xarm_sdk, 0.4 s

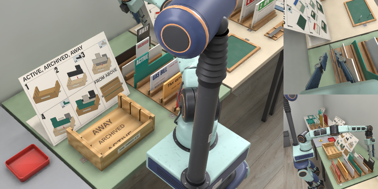R 659 -378 194, 1 -45 -89, -100 -1 -1, 30. Base. Camera -480 765 1237, 52 -52 -68, -71 -70 0
arm.set_servo_cartesian([658.6, -378.4, 194.3, -179.5, -26.9, -89.7])
arm.set_gripper_position(187)
base.move(0.0, 0.0, 0.0)

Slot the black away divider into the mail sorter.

arm.set_servo_cartesian([657.4, -384.6, 148.4, -179.5, -26.9, -89.2])
base.move(-0.1, -0.1, 0.0)
